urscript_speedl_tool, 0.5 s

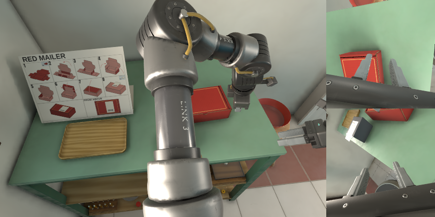R 378 585 321, -79 60 15, 50 48 72, 54. L 260 564 462, 19 95 24, -18 28 -94, 39. Base. Camera 706, -3 78 62, 100 4 0

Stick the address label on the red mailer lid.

speedl(in_tool([0.028, -0.191, 0.195, 0.27, 0.59, 1.08]), a=5) # right
rq_move(152) # right
speedl(in_tool([-0.183, -0.176, -0.021, 0.15, -0.21, -0.02]), a=5) # left
rq_move(183) # left
set_base([0.000, 0.000, 0.000])
